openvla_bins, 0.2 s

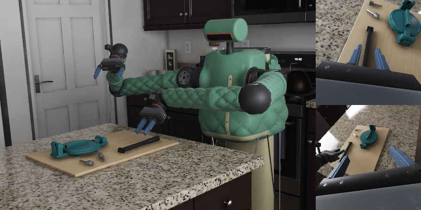R -247 -140 2040, -22 66 -71, -96 -3 28, 110. L -70 114 1808, -50 72 -49, -76 -8 65, 36. Base. Camera 1427, -4 -98 -18

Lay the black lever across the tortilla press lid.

128 128 128 128 128 128 255 130 148 132 128 128 129 83 128 128 128
